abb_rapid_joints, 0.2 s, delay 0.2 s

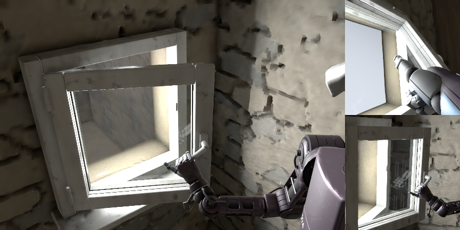R joints -3 24 -8 102 -101 -62 61, 459 -389 1229, 32 -95 6, 52 22 83, 0, tips 60 78 66, 18 31 51, 4 34 45, -10 34 49, -24 39 60. Torso joints 927. Camera 318 523 1898, 16 -87 -47, -99 -17 -2
MoveAbsJ [-2.6,24.5,-8.1,101.7,-101.0,-62.3,61.1], vmax, fine, tool0;
g_MoveTo 0.0;
Set_thumb [59.8,77.6,65.8];
Set_index [18.2,31.2,50.5];
Set_middle [3.7,33.6,45.4];
Set_ring [-10.1,33.5,48.5];
Set_little [-24.4,39.5,59.7];
Set_torso [927.1];

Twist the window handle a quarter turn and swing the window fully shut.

MoveAbsJ [6.0,19.5,-7.8,96.5,-107.1,-68.9,72.3], vmax, fine, tool0;
Set_thumb [53.6,81.1,66.8];
Set_index [18.9,35.2,49.4];
Set_middle [3.9,36.9,45.4];
Set_ring [-10.1,34.4,45.1];
Set_little [-24.5,38.9,58.0];
Set_torso [928.6];
